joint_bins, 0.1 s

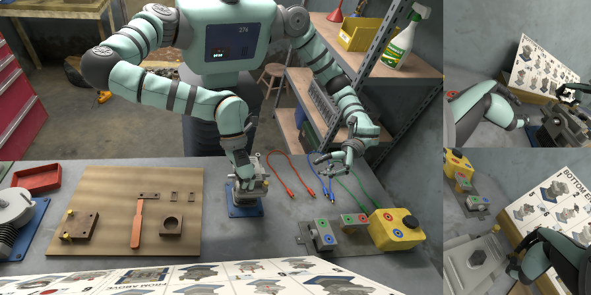R joints 88 53 -84 105 75 -77 100, 547 -106 160, -1 1 -100, 100 9 -1, 3, tips 16 28 91, 15 48 93, 5 38 53. L joints 33 43 -24 85 131 -50 24, 542 135 156, -20 -95 -26, -98 21 0, 12, tips 13 -22 104, 13 -56 105, 5 -37 62. Torso joints 259. Base. Camera 871 -292 678, -65 24 -72, 29 96 6

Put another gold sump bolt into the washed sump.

136 116 121 119 149 98 177 0 128 128 128 128 128 128 128 128 128 128 128 128 128 128 128 128 38 128 128 128 128 128 128 128 128 128 128 128 128 128
